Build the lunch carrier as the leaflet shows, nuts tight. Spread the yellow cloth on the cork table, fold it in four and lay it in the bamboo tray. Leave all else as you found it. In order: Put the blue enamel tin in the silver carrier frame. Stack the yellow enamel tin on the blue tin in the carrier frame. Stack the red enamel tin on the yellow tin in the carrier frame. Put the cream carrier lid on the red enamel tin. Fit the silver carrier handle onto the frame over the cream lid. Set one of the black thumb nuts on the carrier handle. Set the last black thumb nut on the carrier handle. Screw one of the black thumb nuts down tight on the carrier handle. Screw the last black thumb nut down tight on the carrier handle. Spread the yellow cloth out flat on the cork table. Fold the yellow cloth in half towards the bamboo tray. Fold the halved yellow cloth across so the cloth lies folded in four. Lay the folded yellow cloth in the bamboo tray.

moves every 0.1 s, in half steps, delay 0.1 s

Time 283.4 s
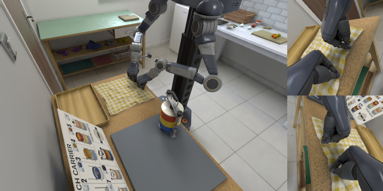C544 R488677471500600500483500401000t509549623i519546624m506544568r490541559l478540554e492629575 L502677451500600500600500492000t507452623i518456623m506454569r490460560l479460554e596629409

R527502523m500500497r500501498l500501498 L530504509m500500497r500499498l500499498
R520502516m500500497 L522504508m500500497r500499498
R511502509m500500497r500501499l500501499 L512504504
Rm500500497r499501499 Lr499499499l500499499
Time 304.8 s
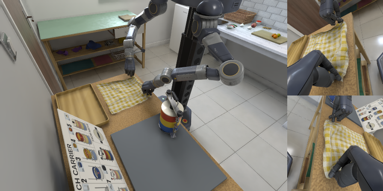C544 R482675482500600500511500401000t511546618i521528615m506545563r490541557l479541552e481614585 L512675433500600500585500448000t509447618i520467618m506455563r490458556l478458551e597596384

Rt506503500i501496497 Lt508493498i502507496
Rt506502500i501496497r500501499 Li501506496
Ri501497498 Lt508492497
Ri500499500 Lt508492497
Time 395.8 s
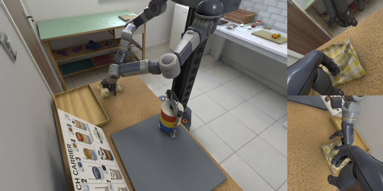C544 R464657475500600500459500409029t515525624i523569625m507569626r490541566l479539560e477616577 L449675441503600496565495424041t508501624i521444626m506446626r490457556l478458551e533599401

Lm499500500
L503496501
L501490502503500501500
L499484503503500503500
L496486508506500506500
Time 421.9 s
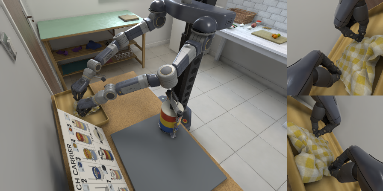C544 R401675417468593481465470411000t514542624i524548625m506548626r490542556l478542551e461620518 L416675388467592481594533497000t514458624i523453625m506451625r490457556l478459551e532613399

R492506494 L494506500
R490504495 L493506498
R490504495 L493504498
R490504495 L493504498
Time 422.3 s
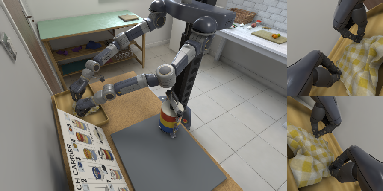C544 R399675416468593481465470411000t515542624i524548625m506548626r490543556l478542551e462620514 L415675388467593481594533497000t514458624i523453625m506451625r490457556l478459551e530614401

R490504495 L496504499
R492504496 L496504499
R492504496 L494504500
hold
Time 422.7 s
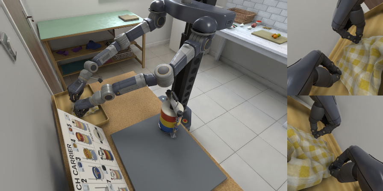C544 R397675414468593481465470411000t515542624i524548625m506548626r490543556l478542551e464619509 L413675387468593481594533497000t514458624i523453625m506451625r490457556l478459551e528615404

L501504502
hold
hold
hold
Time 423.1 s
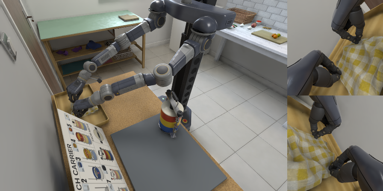C544 R396675413468593481465470411000t515542624i524548625m506548626r490543556l478542551e465618507 L412675387467593481594533497000t514458624i523453625m506451625r490457556l478459551e527615405

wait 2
R504484507 L505484503
R508464512t501503498i501505501m500501498r500499502l500499501 L508464506t501497498i500498500m500499499r500500501l501500501
R515444525499502498500t500489501i501515502m500513500r500499504l501498503e463480559 L518446511502500499500t501511500i501485502m501486501r500500504l501502503e519454462
R526438540501502496500t500479500i500524501m501523500r500498508l501498507e461476572 L533440516503500497500t501521500i501475501m501473502r500501506l501502507
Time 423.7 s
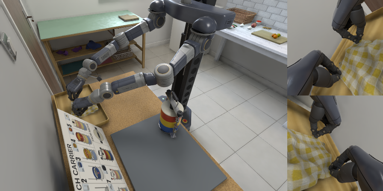C544 R396670414468593481465470411000t515541624i524549625m506549625r490542557l478541552e463618511 L412670387468593481595532497000t514459624i523452625m506450625r490457557l478459552e529613402

R532442559504504492500t500478501i500519500m501519501l500499505 L548438522506496492500t501522501m500478501r500502504l500501504
R539448571504506488500i499515499m500516500r500500504 L560442528510494486500i500484499m499486499r500501503l500501503
R542450581506508485500i500507499r500500502l500500502 L569442529511492484500t500506500i500492499r500500502l500500502
R541448583506508485500r500500502e485480581 L572440533511492484500r500500502e540444470
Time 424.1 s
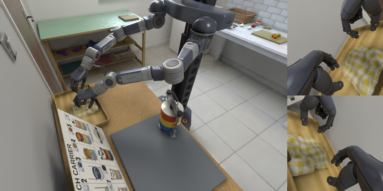C544 R403659428473595485460474412037t515520625i524572626m507572625r490541564l478540557e455613530 L423658392475596485597526502039t515480624i524427626m506426626r490459562l478461557e536600392

R541448585506506485500 L575440534513492483500m500499500r500500502e539444472
R543450585508506485500i500501500l501500501 L575440534513492481500l500500502
R543448585507506483500r500500501 L573438535513494481500r500501502
R543448585507506483500 L573440535513494483500e536452488
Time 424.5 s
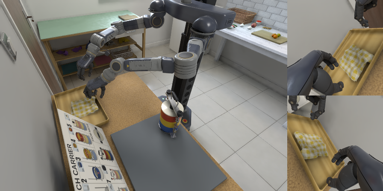C544 R411649444480598490454481413041t515519625i524575625m507575625r490541565l478539559e453609548 L437647398486599491599515508042t515481624i524425625m506425625r490459564l478461559e546587385

R541448585508506485500 L572440533513494483500e535448492
R539452578506506485500 L568442532511494484500
R525468549 L543462521507496489500
R510488516503500495500 L516484509
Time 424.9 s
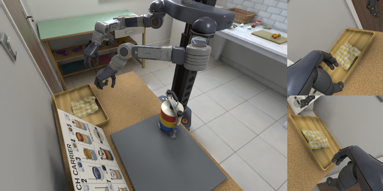C544 R420639462490599495448490415041t515519625i524575626m507575625r490541566l479539559e454605563 L453634405498600498599502514042t515481624i524425625m506425625r490460566l478461560e555577383

R502498499
Re498494494
hold
hold
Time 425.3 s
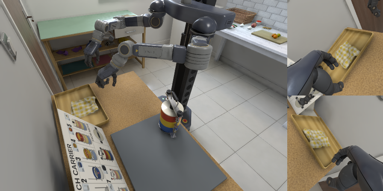C544 R421638464493600496448493415041t515519625i524575626m507575625r490541566l479539559e455604564 L455633406500600500599500515042t515481624i524425625m506425625r490460566l478461560e556575383

hold
hold
hold
hold
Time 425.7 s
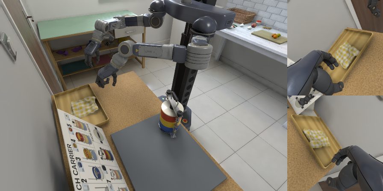C544 R421638464493600496448493415041t515519625i524575626m507575625r490541566l479539559e455604564 L455632406500600500599500514042t515481624i524425625m506425625r490460566l478461560e556575383

hold
hold
hold
hold
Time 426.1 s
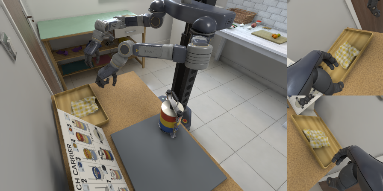C544 R421637464493600496448493415041t515519625i524575626m507575625r490541566l479539559e455604564 L455632406500600500599500514042t515481624i524425625m506425625r490460566l478461560e556575383

hold
hold
hold
hold
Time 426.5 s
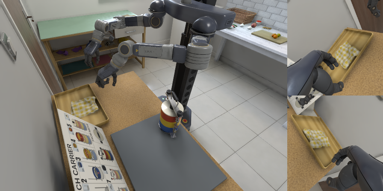C544 R421638464493600496448493415041t515519625i524575626m507575625r490541566l479539559e455604564 L455632406500600500599500514042t515481624i524425625m506425625r490460566l478461560e556575383

done
